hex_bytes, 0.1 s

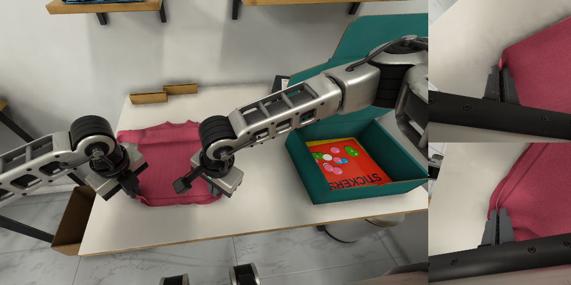R 2 445 210, -3 100 1, -79 -3 62, 2. L -209 446 207, 0 100 -2, 62 1 79, 4. Base. Head -8 50. Camera 1247, 0 77 64, 100 0 0

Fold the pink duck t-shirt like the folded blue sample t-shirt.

8277D17FC820814800FFF7C87D27F98107F3800F0C800800800800800
